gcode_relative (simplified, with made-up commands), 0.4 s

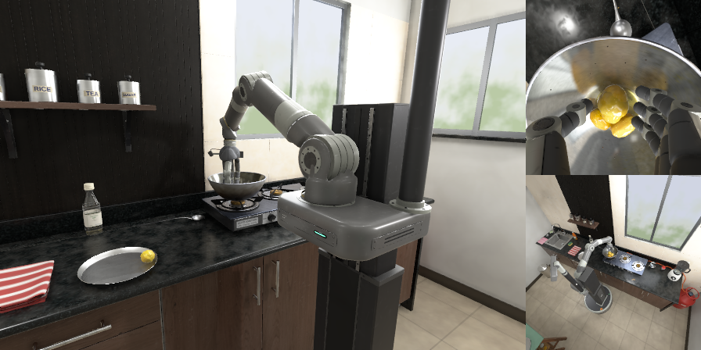R -4 -681 1027, 6 8 -99, -58 -81 -10, 70, tips 0 -48 176, 30 45 178, 0 46 178, -30 45 178. Base. Camera 585 495 1346, -54 -81 -21, -83 55 1

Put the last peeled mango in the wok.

G91 G1 X22.8 Y9.3 Z68.8 A-0.2 B0.1 C3.6 S60.1
M100 (thumb) 0.0 5.7 0.0
M100 (index) 0.0 -5.6 0.0
M100 (middle) 0.0 -5.6 0.0
M100 (ring) 0.0 -5.6 0.0
